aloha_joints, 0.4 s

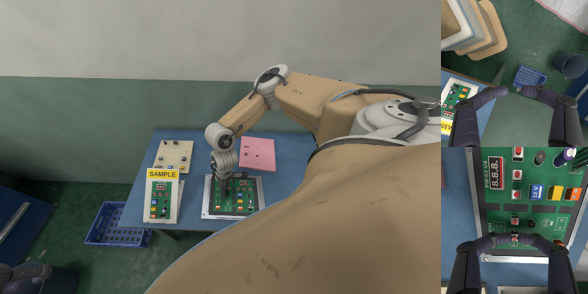R joints 72 31 -115 110 -62 -26 28, 268 -228 22, -1 0 -100, -74 67 0, 6, tips 0 -12 129, 0 11 130. L joints 109 43 -118 124 -70 3 60, 320 288 200, 0 0 -100, 31 95 0, 19, tips 0 18 130, 0 -17 130. Torso joints 598. Base. Head -40 53. Camera 74 -47 660, 46 -39 -80, -64 -77 0
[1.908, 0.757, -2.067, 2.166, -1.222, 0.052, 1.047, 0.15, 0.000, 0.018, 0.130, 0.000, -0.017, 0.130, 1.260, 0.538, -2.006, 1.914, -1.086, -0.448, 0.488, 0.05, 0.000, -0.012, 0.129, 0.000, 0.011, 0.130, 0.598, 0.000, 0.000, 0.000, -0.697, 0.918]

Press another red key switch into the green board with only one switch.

[1.908, 0.756, -2.067, 2.166, -1.222, 0.052, 1.047, 0.15, 0.000, 0.018, 0.130, 0.000, -0.017, 0.130, 1.241, 0.534, -2.011, 1.891, -1.068, -0.456, 0.468, 0.00, 0.000, 0.004, 0.119, 0.000, -0.013, 0.112, 0.598, 0.000, 0.000, 0.000, -0.695, 0.918]
